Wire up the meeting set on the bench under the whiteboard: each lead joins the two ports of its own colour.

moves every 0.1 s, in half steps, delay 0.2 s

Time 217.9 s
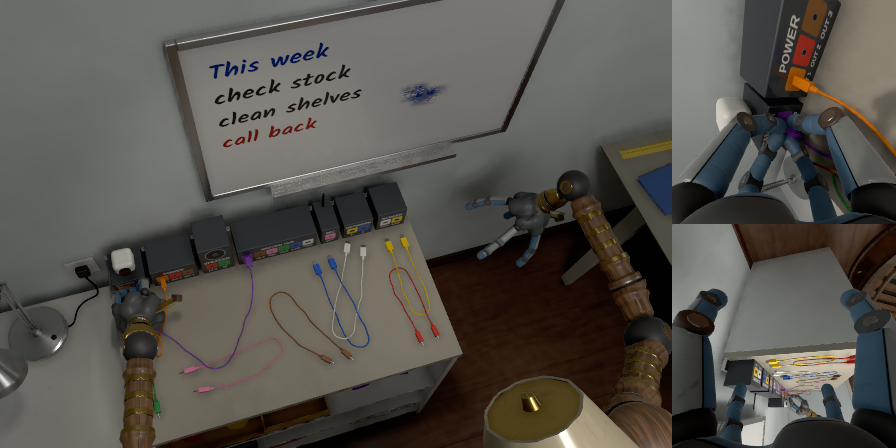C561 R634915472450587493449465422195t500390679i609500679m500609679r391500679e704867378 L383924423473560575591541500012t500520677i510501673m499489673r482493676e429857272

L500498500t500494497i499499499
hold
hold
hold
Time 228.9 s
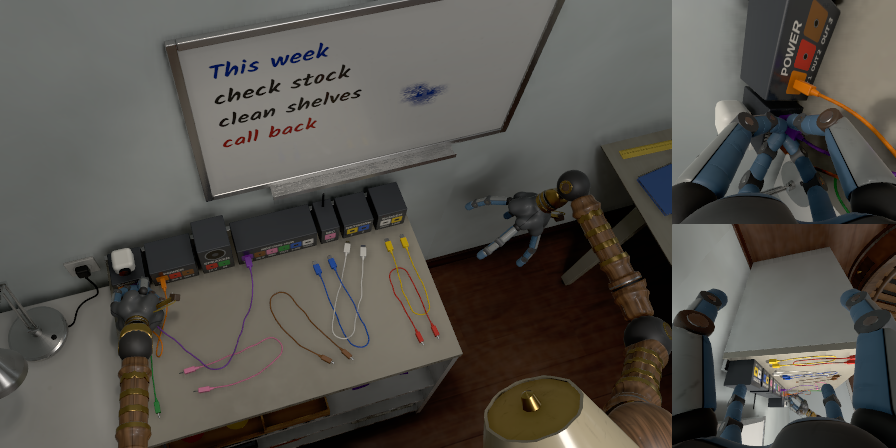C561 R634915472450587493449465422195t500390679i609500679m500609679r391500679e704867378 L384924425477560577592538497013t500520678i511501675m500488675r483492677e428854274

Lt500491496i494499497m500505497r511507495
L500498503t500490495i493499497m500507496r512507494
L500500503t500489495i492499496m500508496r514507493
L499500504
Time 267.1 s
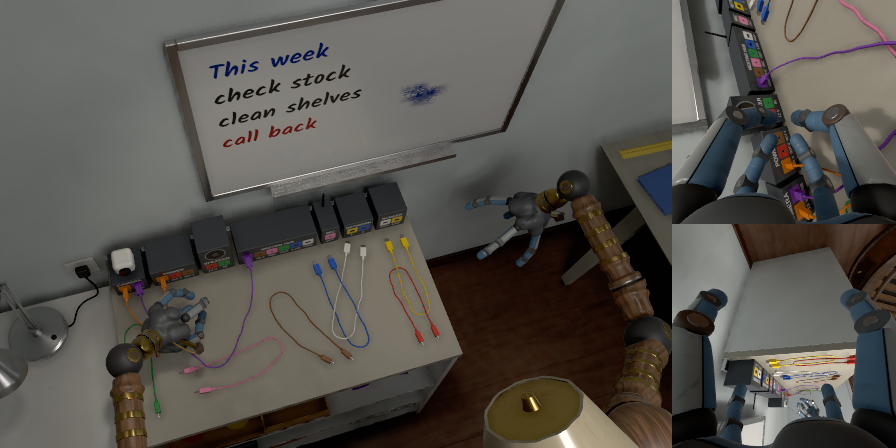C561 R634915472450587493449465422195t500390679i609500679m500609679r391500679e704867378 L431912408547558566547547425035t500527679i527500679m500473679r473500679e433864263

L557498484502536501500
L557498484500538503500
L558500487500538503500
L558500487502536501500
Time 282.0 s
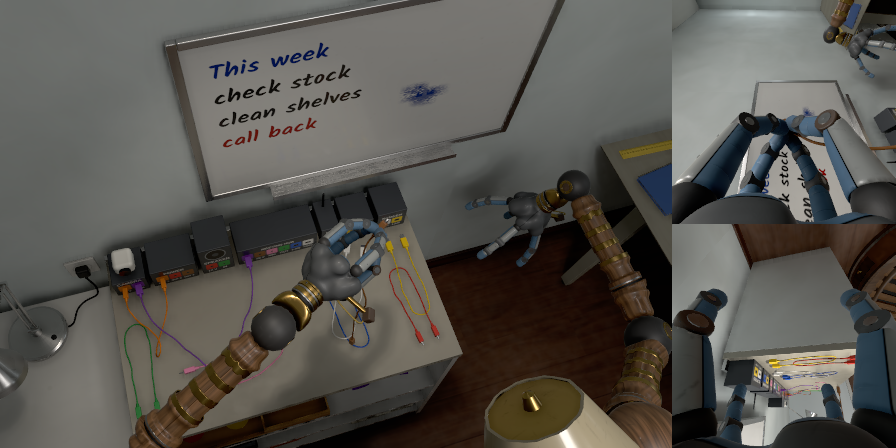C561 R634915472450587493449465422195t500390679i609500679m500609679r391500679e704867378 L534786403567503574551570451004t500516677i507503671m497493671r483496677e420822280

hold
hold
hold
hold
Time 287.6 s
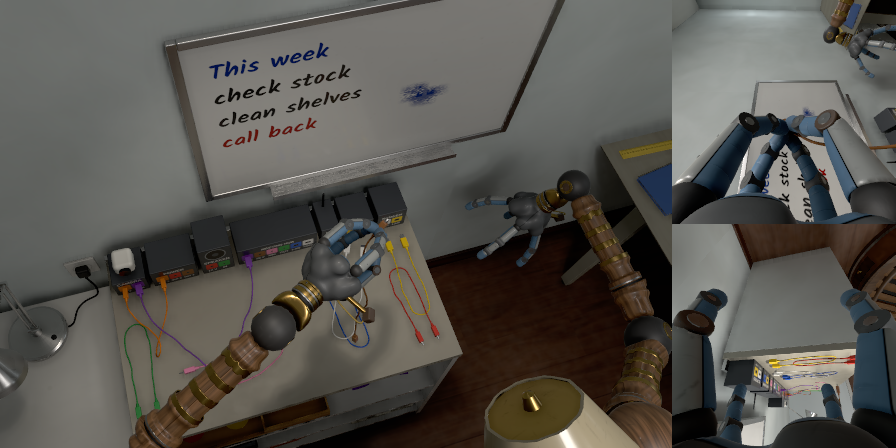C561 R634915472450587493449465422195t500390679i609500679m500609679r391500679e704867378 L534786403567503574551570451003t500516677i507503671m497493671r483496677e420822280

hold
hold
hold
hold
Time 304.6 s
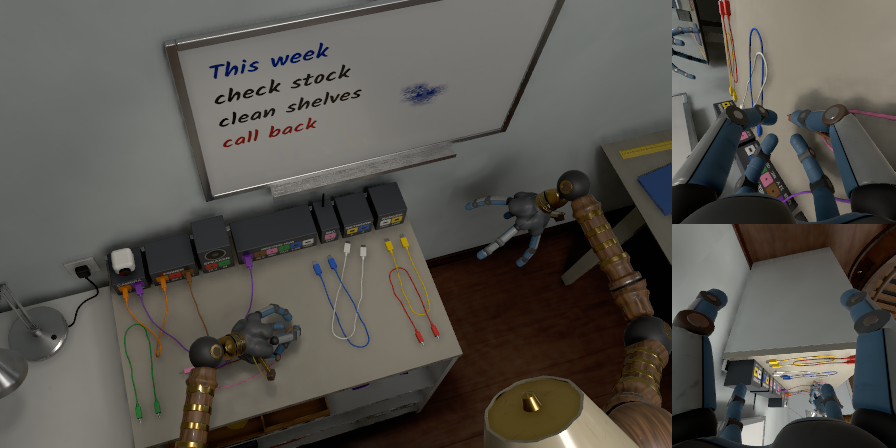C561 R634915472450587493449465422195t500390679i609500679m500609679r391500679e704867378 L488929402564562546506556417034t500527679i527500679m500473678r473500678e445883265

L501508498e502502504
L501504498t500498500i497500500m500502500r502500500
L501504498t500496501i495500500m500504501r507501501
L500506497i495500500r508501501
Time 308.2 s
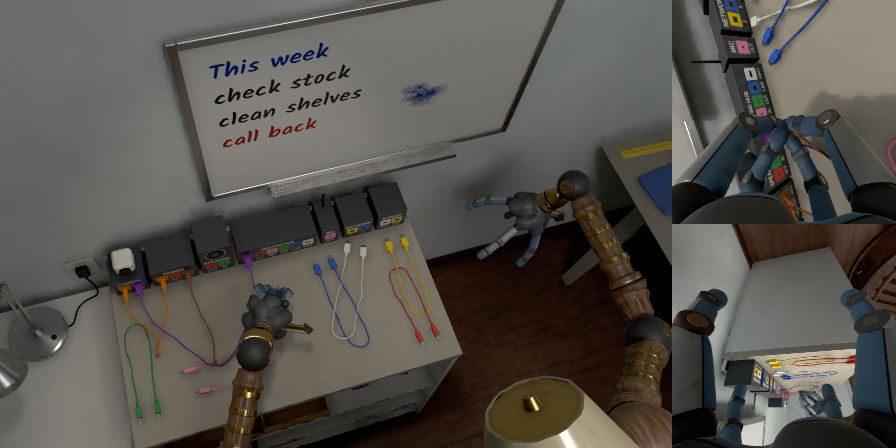C561 R634915472450587493449465422195t500390679i609500679m500609679r391500679e704867379 L477920424505561579568556453004t500517677i507503671m498493671r484496677e465901267

L485506531500462503500e555528551
L486510534500462503500e553524554
L485512536500464500500r526511483
L487514532500470500500
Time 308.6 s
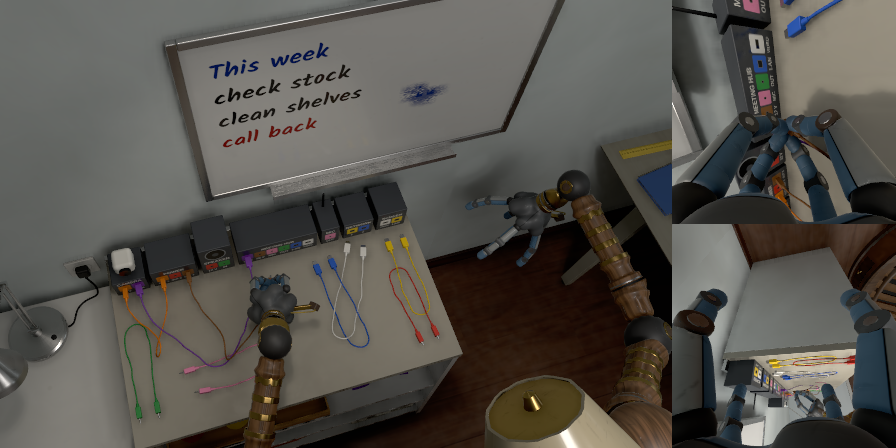C561 R634915472450587493449465422195t500390679i609500679m500609679r391500679e704867378 L472921433481561577580555476004t500517677i507503671m498493671r484496677e477907278

L490514525500480503500
L494510515500488503500
L496506509502492501500t500484490i488496492m502512492r523512485
L498504503t500486492i491496494m502509494r520512488
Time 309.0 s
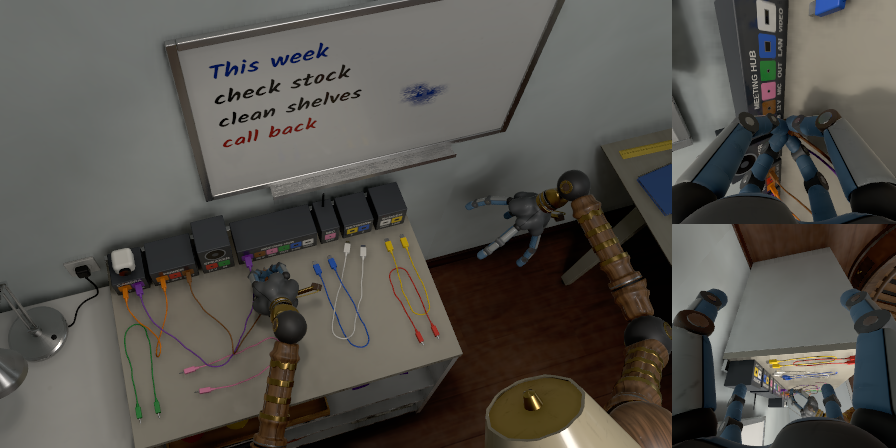C561 R634915472450587493449465422195t500390679i609500679m500609679r391500679e704867378 L470924439470560574582556488004t500517677i507504671m498493671r484496677e481908286

L498502499500498500500t500487493i493496496m502506496r517513490
Lt500488493i496497498m502503498r514512492
L498500499t500491495i500497500m502499500r510511494
Lm502500500
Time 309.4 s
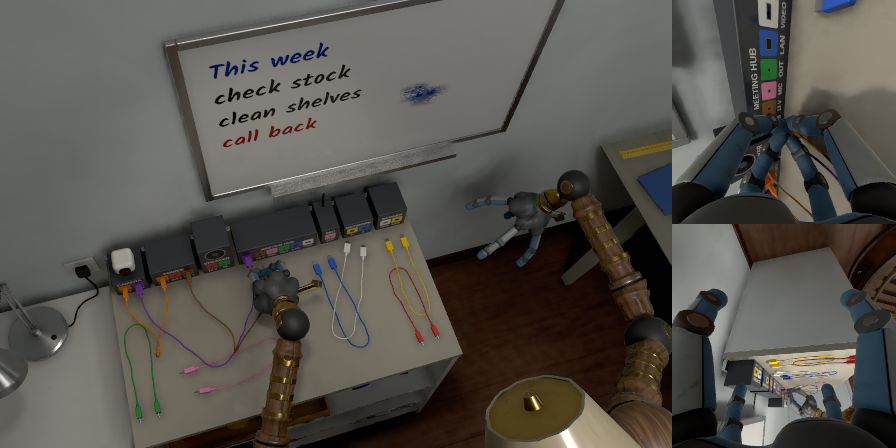C561 R634915472450587493449465422195t500390679i609500679m500609679r391500679e704867378 L470924439469560573582556489005t500517677i508503672m498492672r483496678e482908287

hold
L498498499
L495500514
L491502528497498500500
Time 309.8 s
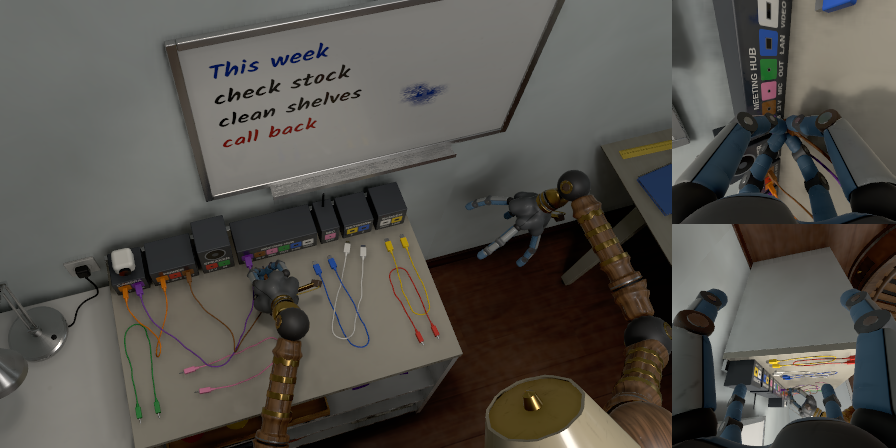C561 R634915472450587493449465422195t500390679i609500679m500609679r391500679e704867378 L470924440469560573582556489007t500517677i509502673m498490673r483496678e482908287

L490500532e473474542
L491498528498498499500i498498499r512510494e475476536
L492498519
L495498511
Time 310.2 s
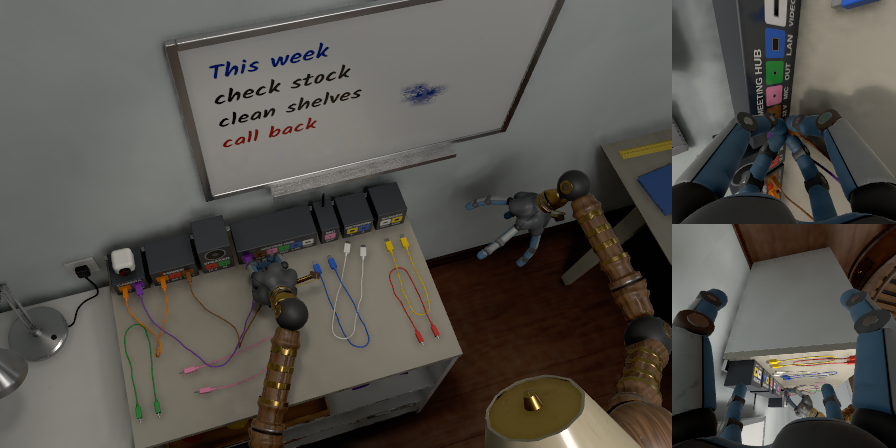C561 R634915472450587493449465422195t500390679i609500679m500609679r391500679e704867378 L468925447468562572582556489007t500517677i509502673m498490673r483496678e477904295

L495498507
L498498503r512510493
L499500502
L499500502
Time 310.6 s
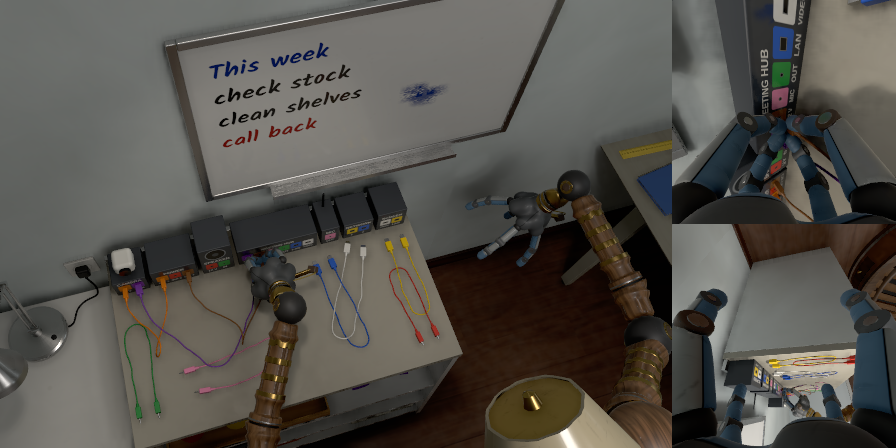C561 R634915472450587493449465422195t500390679i609500679m500609679r391500679e704867378 L467925449468562572583555489007t500517677i509502673m498490673r483496678e476903297

L498498503
L498498503
L497500500
Lt500490494i495498497m502505497r515511491
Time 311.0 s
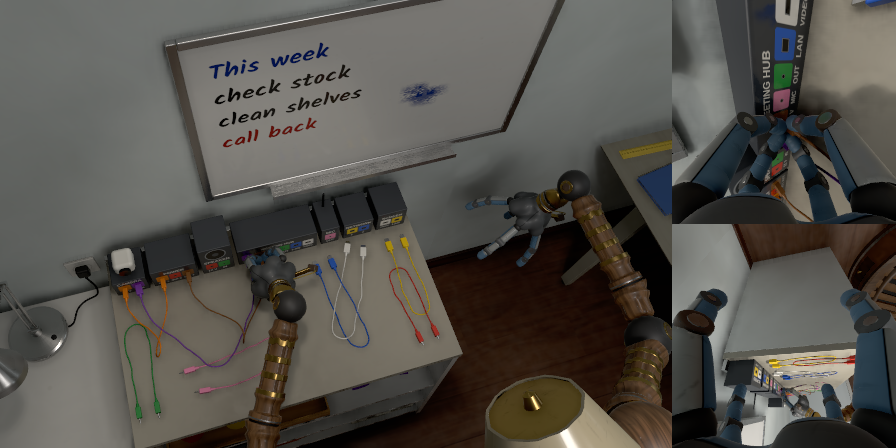C561 R634915472450587493449465422195t500390679i609500679m500609679r391500679e704867378 L467925450468562572583555489007t500517677i509502673m498490673r483496678e476902298

Lt500488493i492498495m502508495r518511489
Lt500486492i489498493m502511493r521511487
Lt500484490i487498491m502513491r524511485
Lt500482489i485498490m502515490r527511483
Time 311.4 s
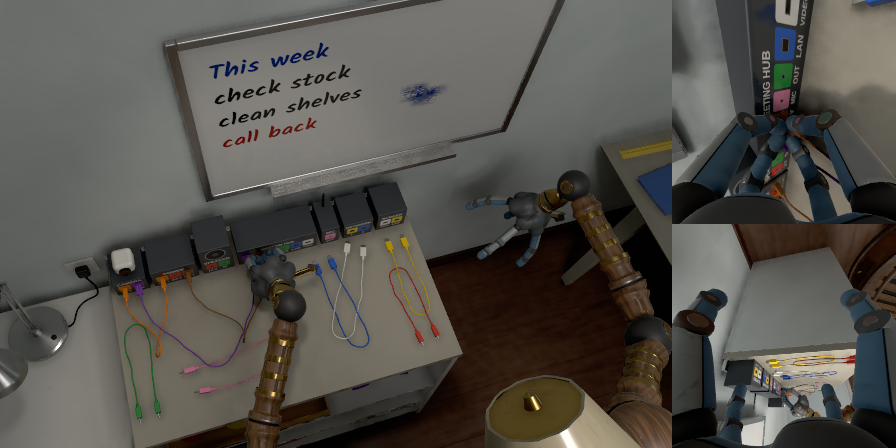C561 R634915472450587493449465422195t500390679i609500679m500609679r391500679e704867378 L467925450468562572583555489005t500517677i508503672m498492672r483496678e476902298

Lt500480487i484497488m502517488r529511480
L497500500i483497488r530511480
L498500503t500481487i483497487r530511479
L497500505t500481488
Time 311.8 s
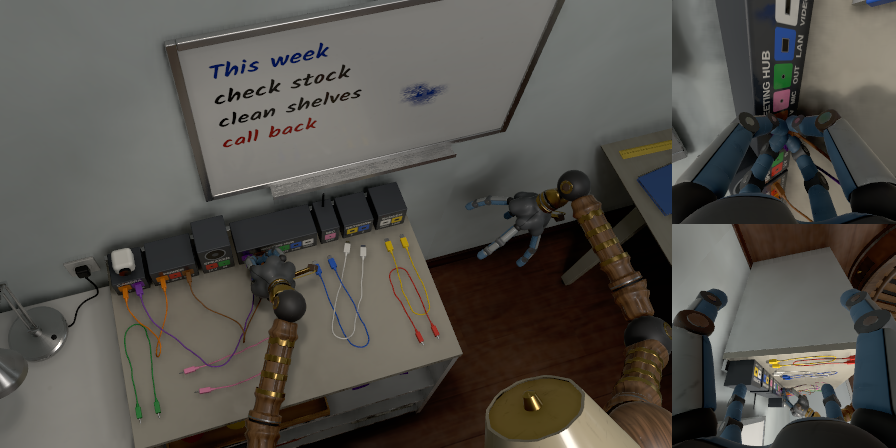C561 R634915472450587493449465422195t500390679i609500679m500609679r391500679e704867378 L467925450468562572583555489003t500516676i507503671m497493671r484496677e476902298

L497500505
L497500505
L495502507
L494502508
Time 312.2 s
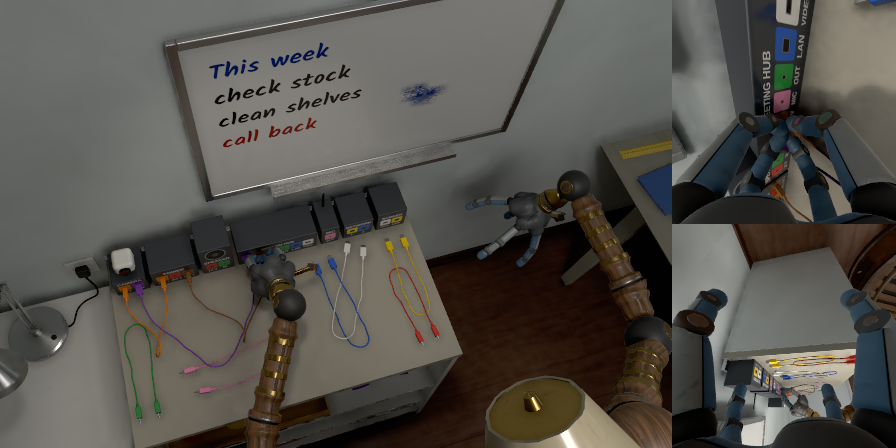C561 R634915472450587493449465422195t500390679i609500679m500609679r391500679e704867378 L467925451468562571583555489003t500516676i507503671m497493671r483496677e476902298

hold
L495502507m503517488r531504478
hold
hold
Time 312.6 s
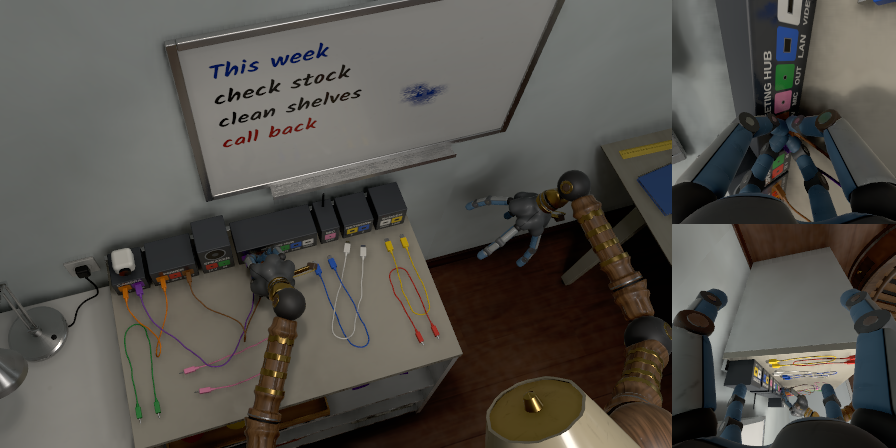C561 R634915472450586493449465422195t500390679i609500679m500609679r391500679e704867379 L466925451468562571583555489003t500516676i507503671m497493671r484496677e476901299

L497502505
hold
hold
hold
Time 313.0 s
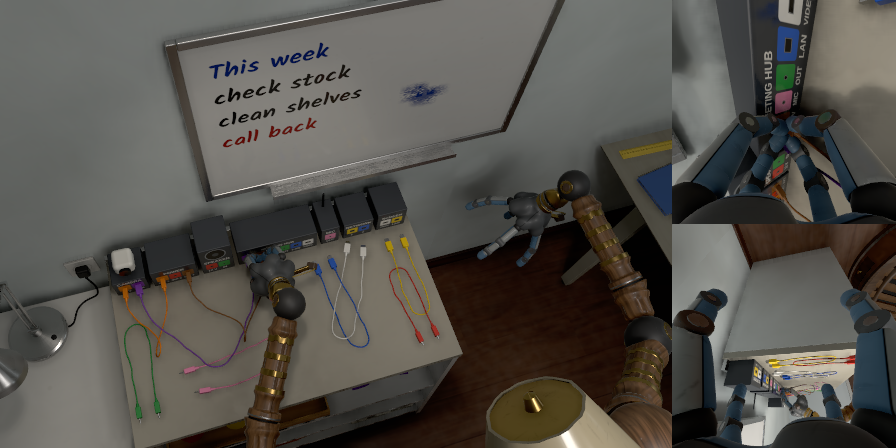C561 R634915472450587493449465422195t500390679i609500679m500609679r391500679e704867379 L466925451468562571583555489004t500516676i507503671m498493671r484495677e476901299

L495502507
L497504508
L497504508
L495504507500502500500
L495504507
hold
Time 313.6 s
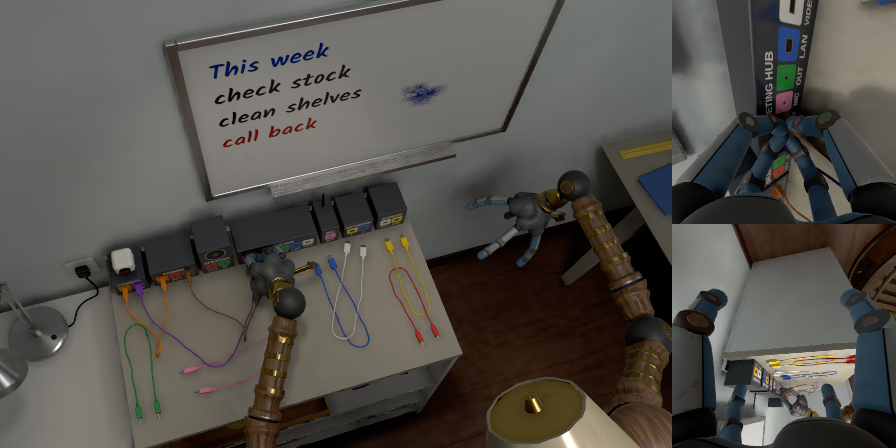C561 R634915472450586493449465422195t500390679i609500679m500609679r391500679e704867379 L466925451468562571583555489004t500516676i507503671m497493671r484495677e475901300

hold
L497500505t500484490i486497490m502515490r528504481
L497496505t500493496i497497498m502503498r515504491
L497494505t500503501i512497505m502489505r499504499
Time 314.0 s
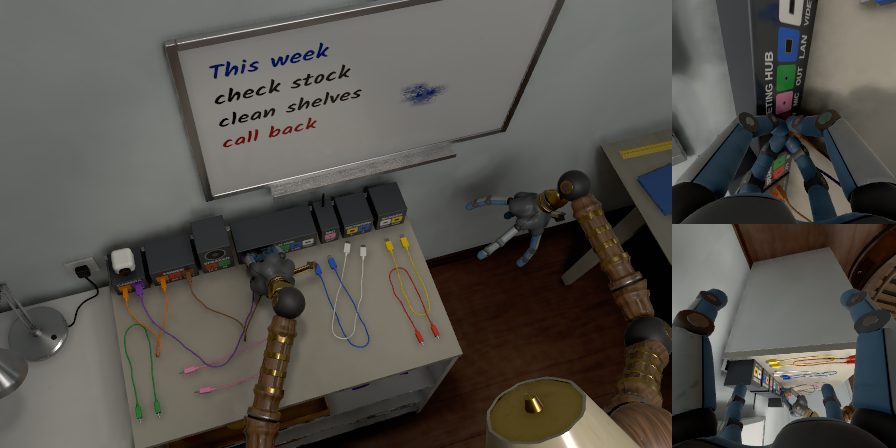C561 R634915472450587493449465422195t500390679i609500679m500609679r391500679e704867379 L466925452468562571583555489004t500516676i507503671m498493671r484495677e475901300

L498492503t500507503i516497508m502484508r493504502
Lt500510503i516497507m502484507r490505502
Lt500509502i514498505r491505502
Lt500504500i516498506m502489504r492505501
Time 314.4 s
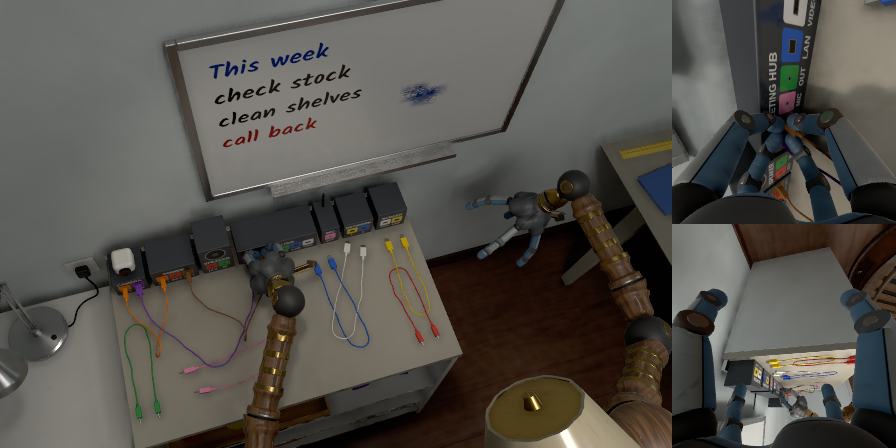C561 R634915472450587493449465422195t500390679i609500679m500609679r391500679e704867378 L466924452468562571583555488020t500523679i514502674m499483676r478497678e475901300

Lt500500499i517498506m502489503
Li518497507m502488504
Lt500499500i519497507m503488504
L496496502i520497508m503488505r499500500
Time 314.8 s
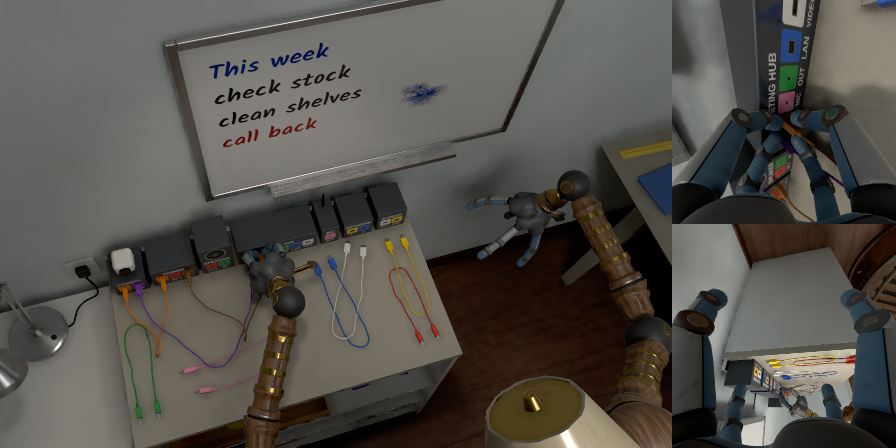C561 R634915472450587493449465422195t500390679i609500679m500609679r391500679e704867378 L467924452468562572583555489028t500526679i518501675m499478677r471502679e475901300

L497494498i521496508
L500494493i522496509m503489505r501499500
L502494487i521496508m503490504e496500495
L504496476i519496507m503493503r502499500e500504486
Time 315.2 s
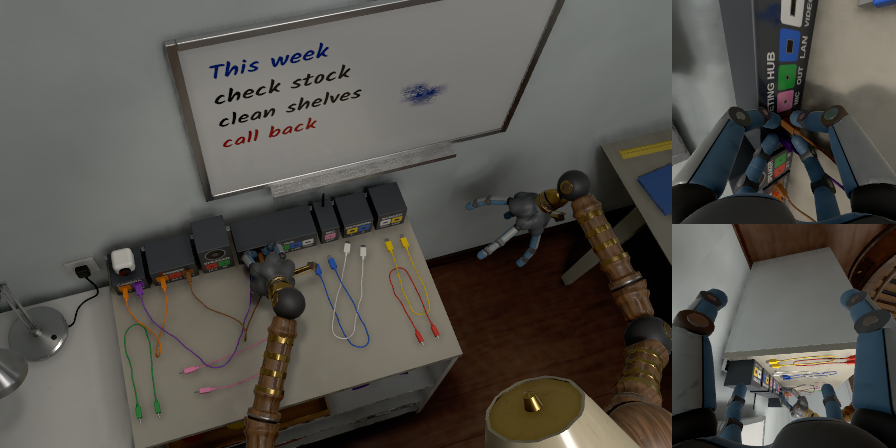C561 R634915472450587493449465422195t500390679i609500679m500609679r391500679e704867378 L467924450468562572583555488034t500526679i524501677m500472679r472502679e476902298

L506500470502500501500m501500500r502499500
L507510473511506505500i507497502m499507498r502499500
L500520478520512507500t500498500i491501498m498509497r503499500
L499522484521512508500t500494497i479503492m498514494r508499496
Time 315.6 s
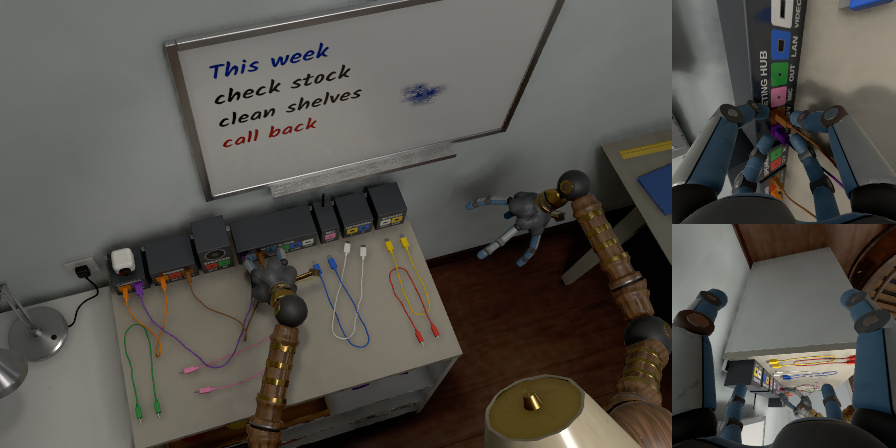C561 R634915472450586493449464422195t500390679i609500679m500609679r391500679e704867378 L468925445469557576581558489037t500526679i541497684m501470681r474500679e479906291

L498520489521512508500t500499500i485503496m499504499r502500500
L500512493514508505500i492502497
L501504496506504502500e501502491
L500500497
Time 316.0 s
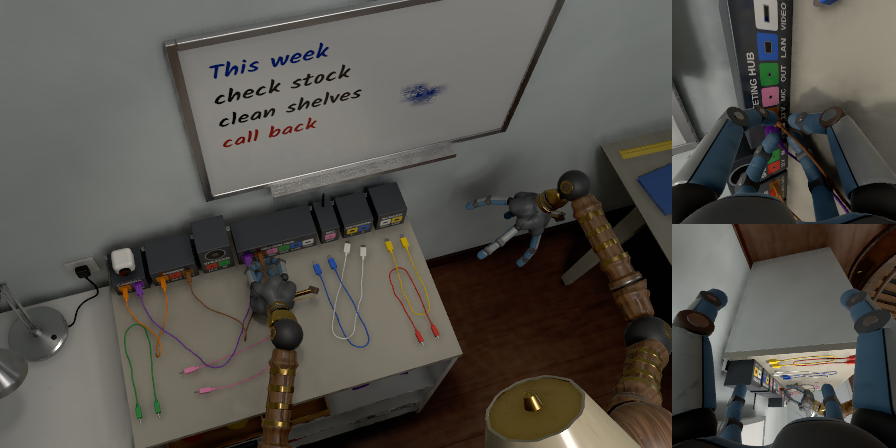C561 R634915472450586493449465422195t500390679i609500679m500609679r391500679e704867378 L469928443473546584577563491028t500524679i525500679m500476679r477500679e486912281

hold
hold
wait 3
L497500498
hold
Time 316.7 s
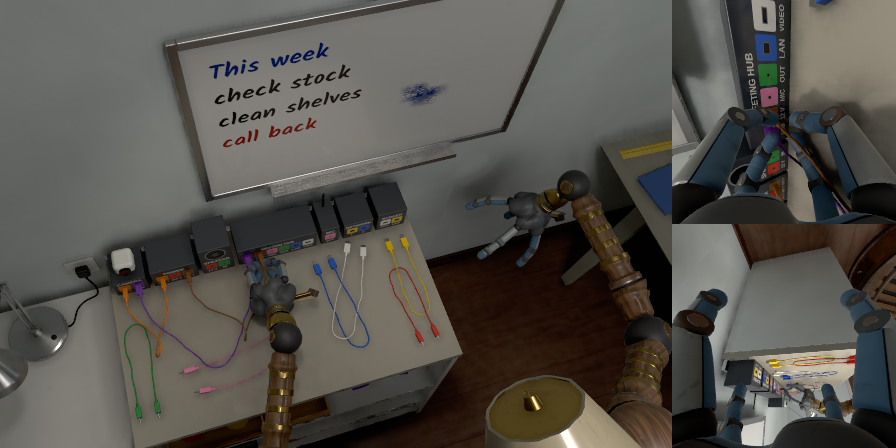C561 R634915472450587493449465422195t500390679i609500679m500609679r391500679e704867378 L469928443473546585577563491029t500524679i524500679m500476679r476500679e486911280

hold
L500498497
hold
L500498500t500495500i495500500m500506500r505500500
L499496502
L499494502502500501500t500495500i495500500r506500500
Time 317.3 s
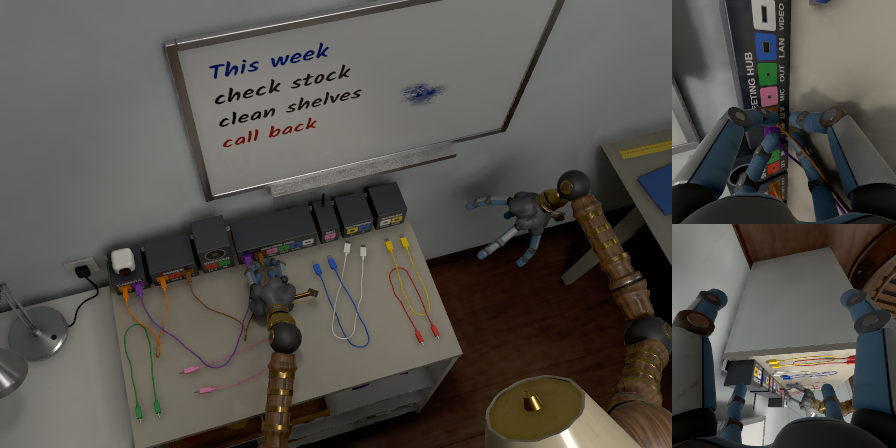C561 R634915472450587493449465422195t500390679i609500679m500609679r391500679e704867378 L468928444473546585577563491028t500524679i524500679m500476679r477500679e486911280

L499496502t500495500i495500500m500506500r506500500
Lt500495500i495500500m500506500r506500500
Lt500495500i495500500m500506500r506500500
L498496496t500495500i494500500m500507499r506500499
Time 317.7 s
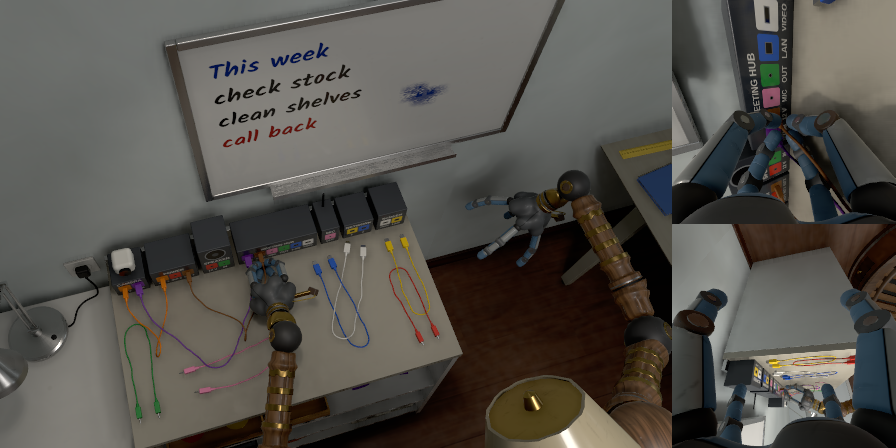C561 R634915472450587493449465422195t500390679i609500679m500609679r391500679e704867378 L468928444473545585577563491013t500516679i518500679m500484680r484500680e486911281

L500496497t500495500i494500500m500502499r506500499
Lt500495500i496500500r506500500
L497498500t500494500i499500499r506500500
L495498504t500493499r508500501
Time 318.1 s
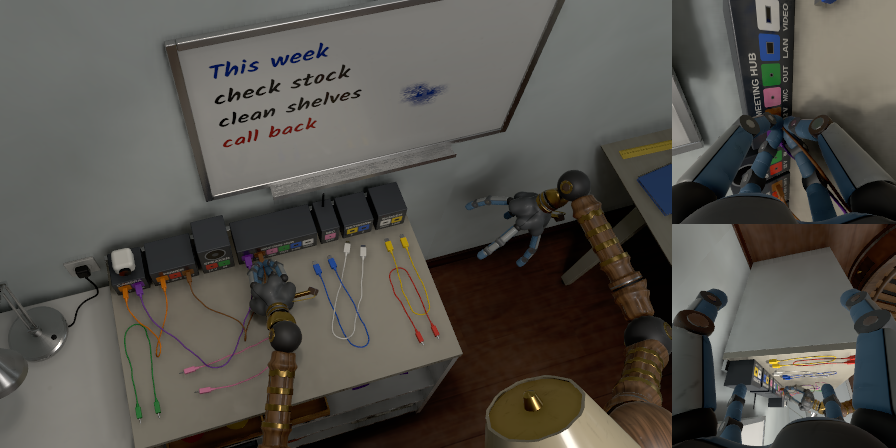C561 R634915472450587493449465422195t500390679i609500679m500609679r391500679e704867378 L468927444473545585577563491006t500512680i514500680m500486680r489500680e486911281

L497498505t500492499r510500499
L495498507t500492495i488501495m500510495r513500492
L493498507t500490494i485501494m500514494r517500491
L491498509t500489493i483501493m500515493r519500490
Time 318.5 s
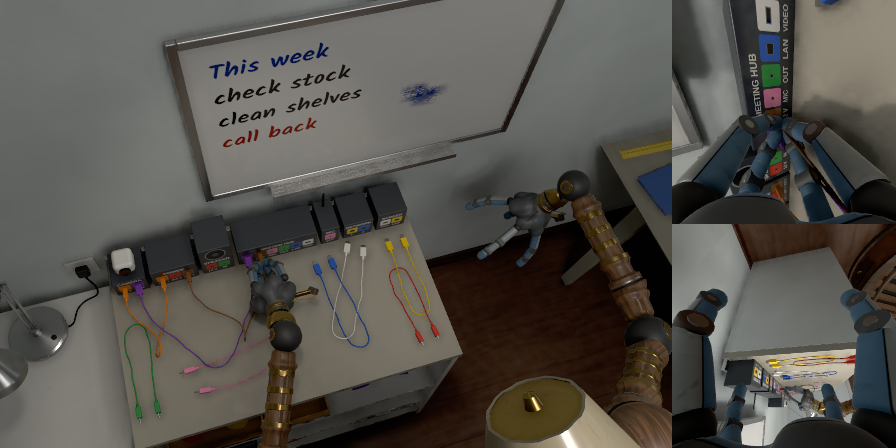C561 R634915472450587493449465422195t500390679i609500679m500609679r391500679e704867378 L468927445473545585577563491004t500509681i513499680m500486680r490500683e485911281

L493502510t500488493i483500491m500516492r521499490
L492502511t500487492i482500490m500516491r522499489
L490504515t500486492i481500489m501517490r524499487
Lt500485491i480500488m501518489r525499486
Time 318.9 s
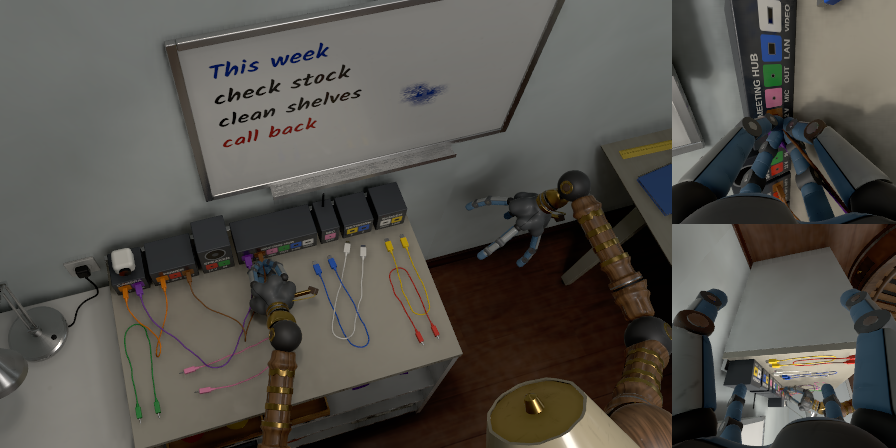C561 R634915471450586493449465422195t500390679i609500679m500609679r391500679e704867379 L468927445473545585577563491003t500510681i512501680m499487680r489501684e485911282

Lt500484491i479499488m501519489r526498486
Lt500483491i478499487m501520488r527498485
Lt500482490i477499486m501521487r529498484
L491504516t500481489i476499485m501523486r530498482
Lt500481488i474499484m501524485r531499481
Lt500480487i473499483m501525484r533499480
L493504510t500481489i475499485m501523486r530499482
L497502500t500482490i477499486m501521487r529498484e492496504
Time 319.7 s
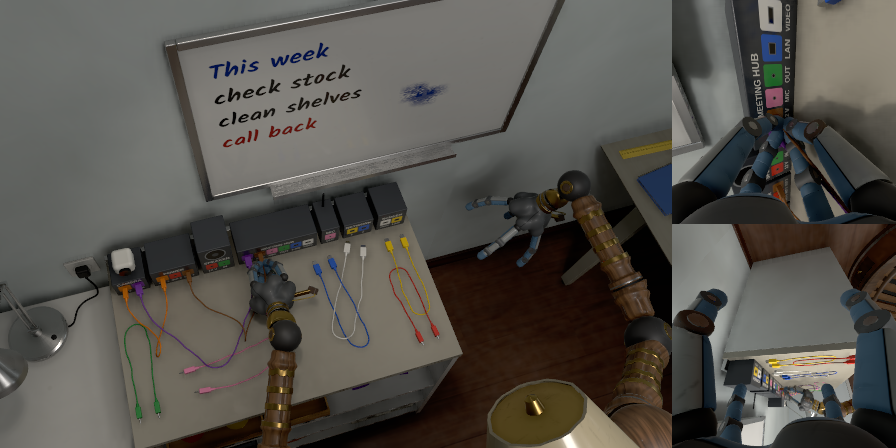C561 R634915471450587494449465422195t500390679i609500679m500609679r391500679e704867379 L468927445473545585577563491003t500510681i512501680m499487680r490502684e485911282

L500500497t500486492i480499488m501519489r525498486
Lt500499496i493500493m500506494r508499493
L500496500t500513498i509500497m500492497r489499496
L501496498t500521501i514500498m500487498r482499496
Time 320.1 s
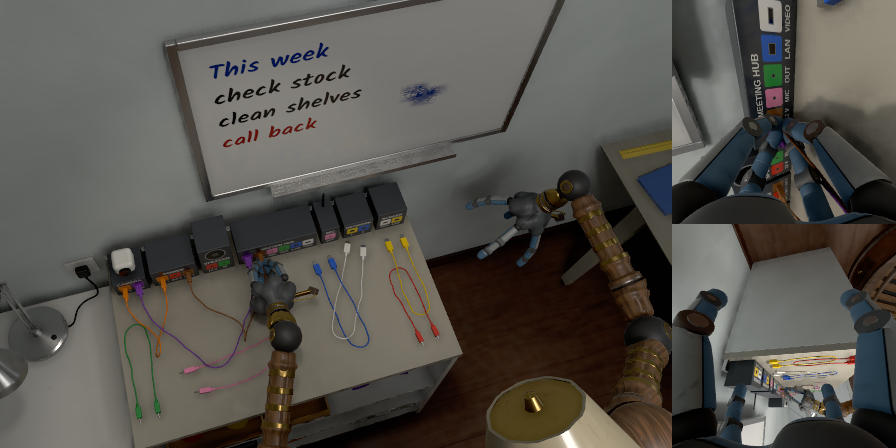C561 R634915472450587493449465422195t500390679i609500679m500609679r391500679e704867379 L468927445473544585577563491003t500509680i513500681m500486680r490501683e485911281

L502490494t500518500i516500500m500485500r481499495
L500484490t500508500i510500501m500490502r487500498
L500478486t500500499m500497501r495500500
L504472483i500500501r500500502
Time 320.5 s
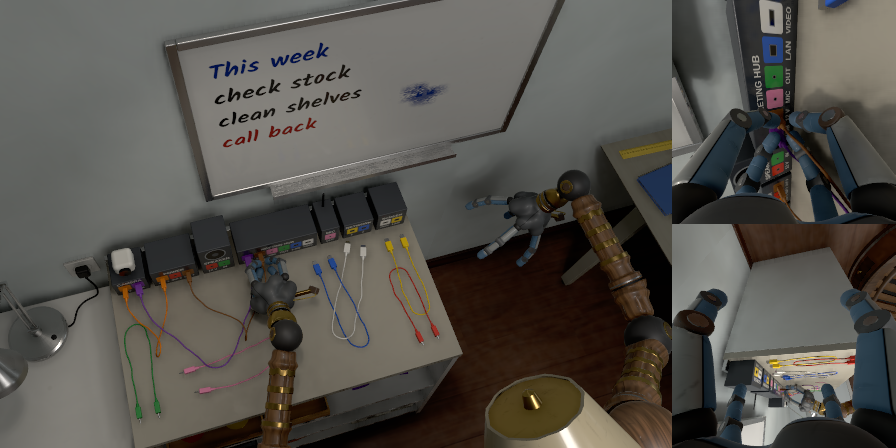C561 R634915472450587493449465422195t500390679i609500679m500609679r391500679e704867378 L469925444473545585577563491036t500529679i527500678m500473678r473500677e485911281

L513468482498498499500t500503500i503500500m500497500r497500501
L524466483497498498500i503500500e499498504
L542470485496498499500i503500500r497500500e502500511
L558476490494496498500e511502522
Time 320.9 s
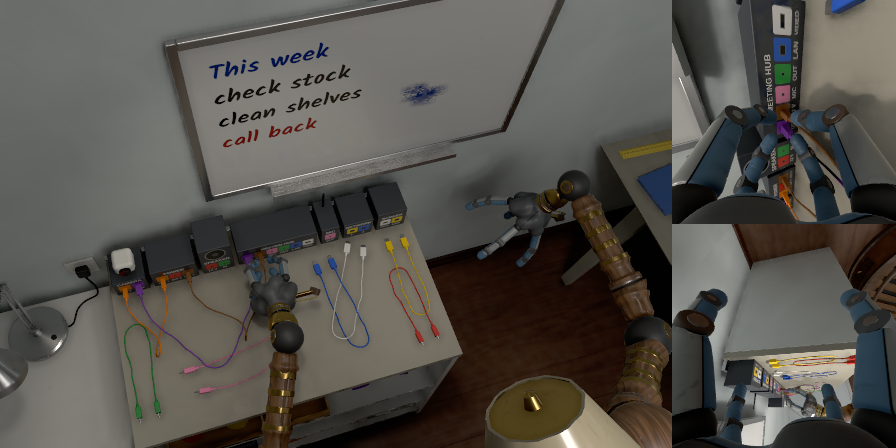C561 R634915472450587493449465422195t500390679i609500679m500609679r391500679e704867378 L471919441472546584577563491038t500529679i528500679m500472679r471500679e486911280

L573482493491494496500e518502534
L587488495489494495500e517498541
L590496497488494496500e516496548
L587502502488494496500e512494552
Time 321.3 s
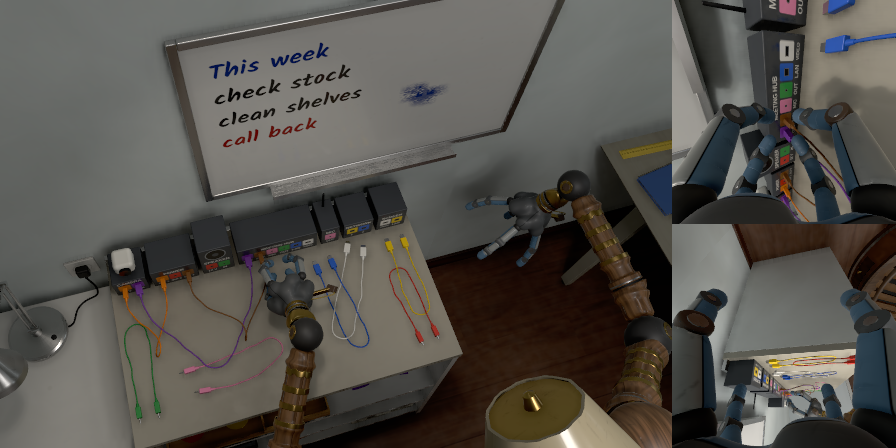C561 R634915472450587493449465422195t500390679i609500679m500609679r391500679e704867378 L488915439471553580579560489042t500531679i530500679m500469679r469500679e490912285

L577510505491494496500e511492551
L566518507492494497500e509490543
L547524506494496498500e509492533
L529526508497500498500
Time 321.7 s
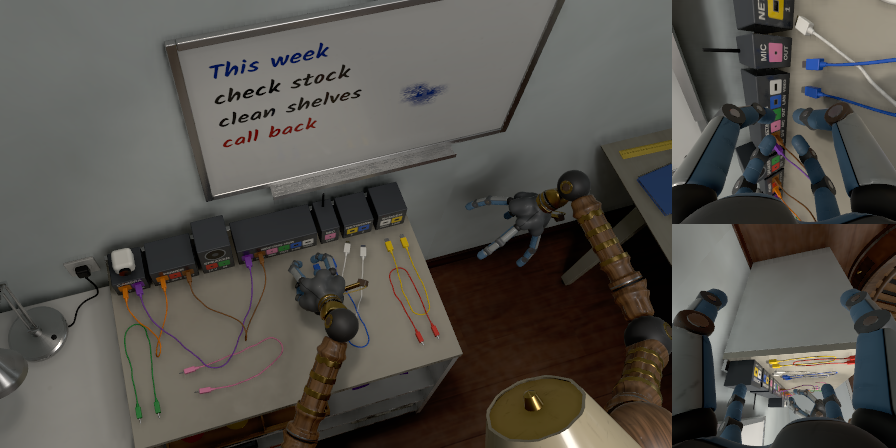C561 R634915472450587493449465422195t500390679i609500679m500609679r391500679e704867378 L504917440469559575581557488042t500531679i530500679m500469679r469500679e493911296

L513522506498500499500
L503512502
L501504498
hold
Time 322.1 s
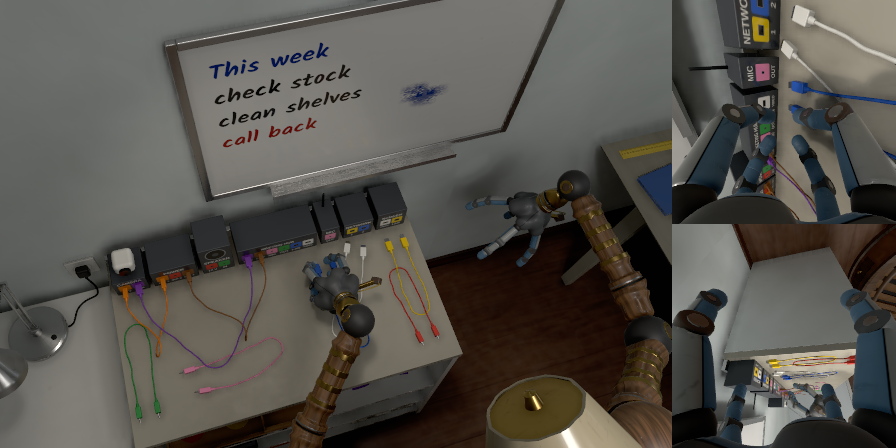C561 R634915472450587493449465422195t500390679i609500679m500609679r391500679e704867378 L510922441468561573582556488042t500531679i530500679m500469679r469500679e494911298

hold
hold
L491512516500500497500
L483526532
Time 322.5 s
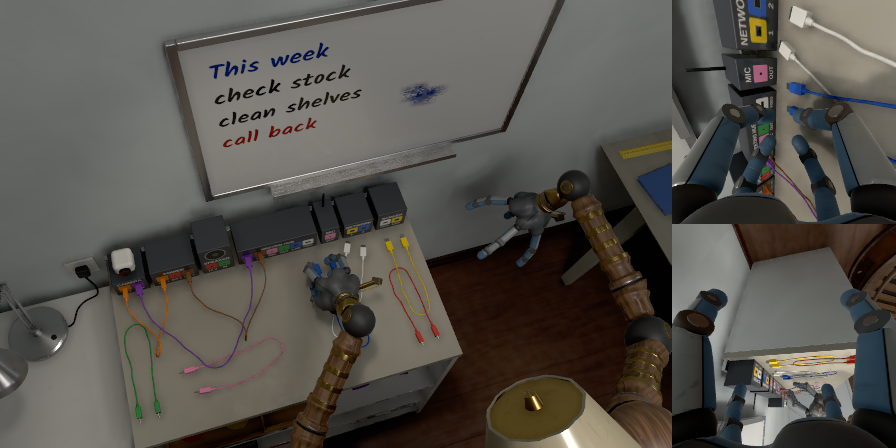C561 R634915472450587493449465422195t500390679i609500679m500609679r391500679e704867378 L510923442469561573582556488042t500531679i530500679m500469679r469500679e494911298

L483530532500502500500
L490528522e489490516
L493522510
L496516499
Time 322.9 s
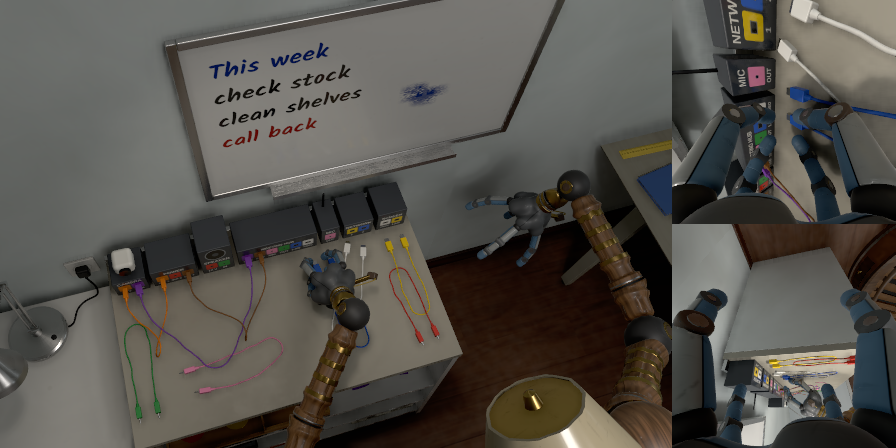C561 R634915472450587493449465422195t500390679i609500679m500609679r391500679e704867378 L507929448469562573582556487042t500531679i530500679m500469679r469500679e492909302

L500510497
Lt500498500i498500500m500502500r502501500
L498504499t500493500i492500500m500508500r507501500
L498506499t500499500i498500499m500502499r501501500
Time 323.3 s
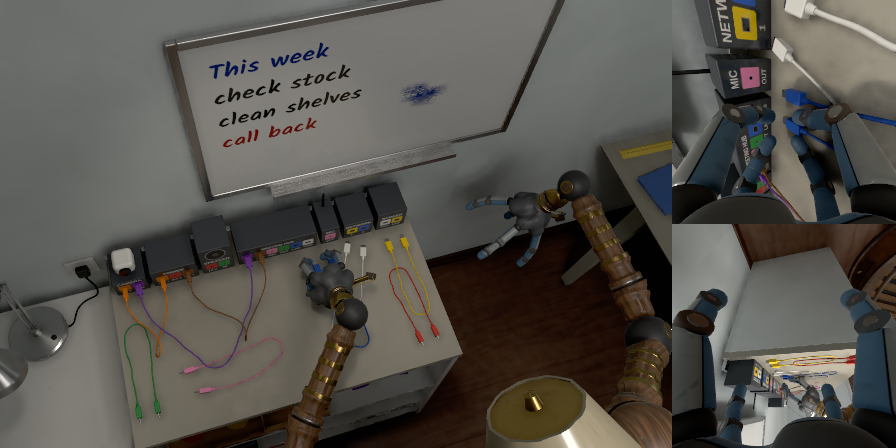C561 R634915472450586494449465422195t500390679i609500679m500609679r391500679e704867378 L507931449469561573582556487040t500529678i530500679m500470679r471499678e493909301

Lt500496498i492500496m500508496r507501497
L500504497t500492496i487500493m500513493r512502494
Lt500491496i486500494m500514494r513502494
hold
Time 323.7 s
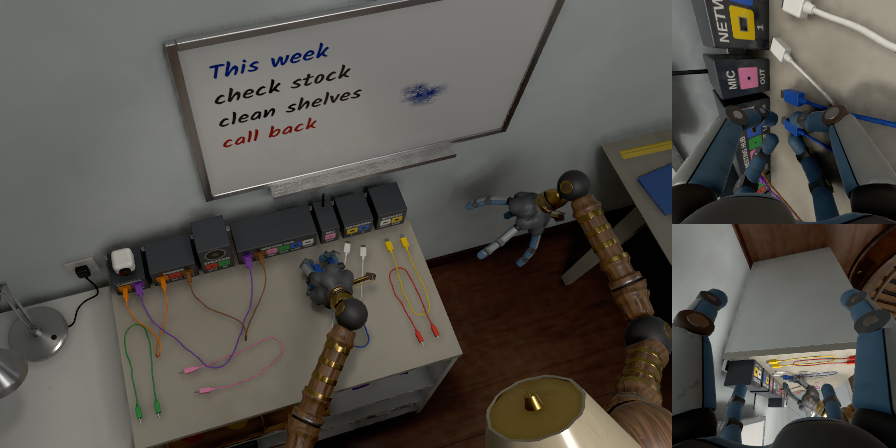C561 R634915472450587493449465422195t500390679i609500679m500609679r391500679e704867378 L507932449470562573582556487021t500522676i518500674m500481674r479497676e493909301

L497498498t500497499i500500501m500500501r504504498
Lt500500501i507500504m500493504r500505501
hold
Lt500499500i504500502m500496502
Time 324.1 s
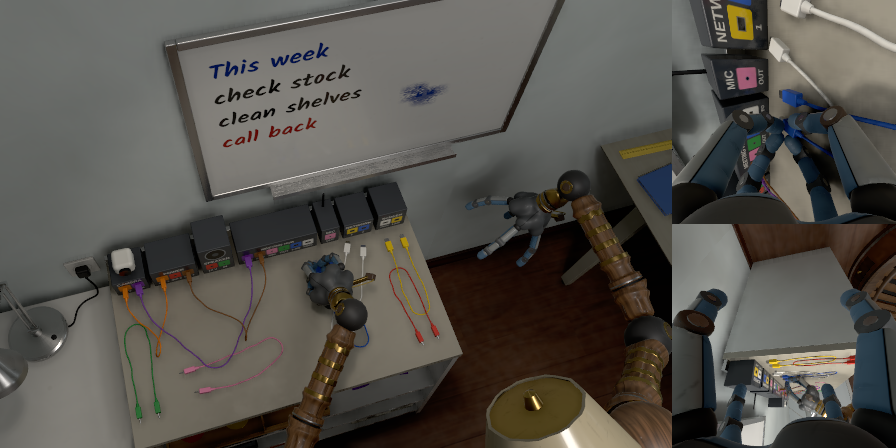C561 R634915472450587493449465422195t500390679i609500679m500609679r391500679e704867378 L507932449470562573582556487018t500522677i515500674m500485674r480496676e493909301

L498494499t500498499i500500501m500500501r503503498
L498488499m500500501r503503498
L500480497m500501500r503503499
L500474497
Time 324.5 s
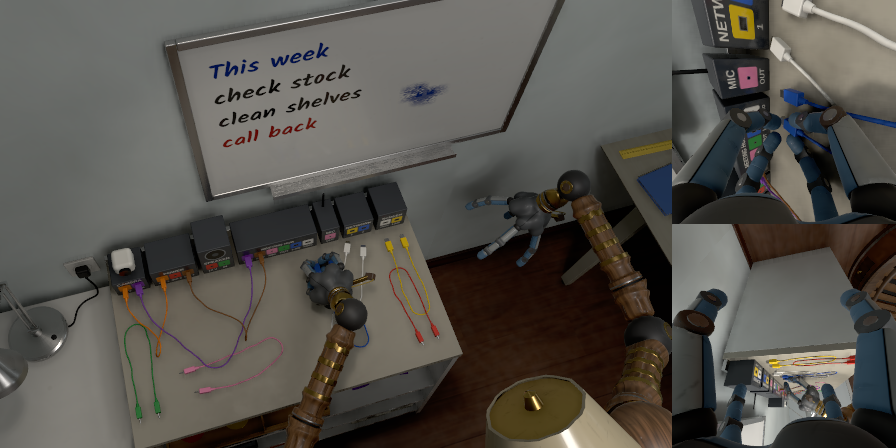C561 R634915472450587493449465422195t500390679i609500679m500609679r391500679e704867378 L507931449470562573582556487022t500523678i519500676m500481676r478497677e493909301

L498470499
L498474499e486488517
L500482497
hold
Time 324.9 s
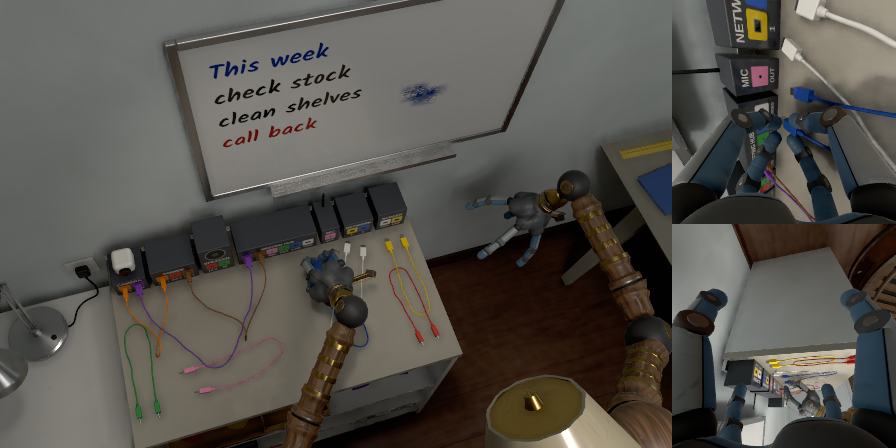C561 R634915472450587493449465422195t500390679i609500679m500609679r391500679e704867378 L507925449470562573582556487022t500523677i518500676m500481676r478497677e491908303

hold
L498498499
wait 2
L486490492500502497500t500496499i498500499m500502499r506503497
L471484489501502496500t500493497i493500496m500507496r511503495
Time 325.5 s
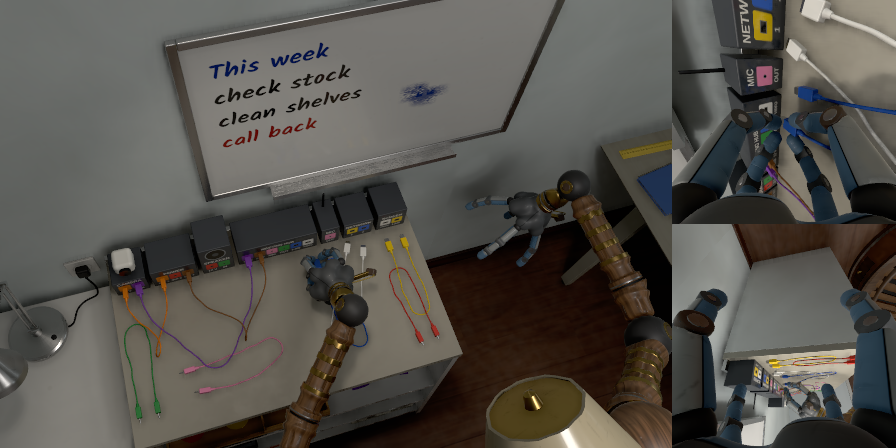C561 R634915472450587493449465422195t500390679i609500679m500609679r391500679e704867378 L507925449470562573582556487022t500523677i518500676m500481676r478497677e491907303

L460488487502502494500t500491496i491500495m500509495r513503493
L461496490503504492500t500492496i494500497m500506497r511503495
L467502494m500503499r509505496e485498487
L477506498501502498500r508507497
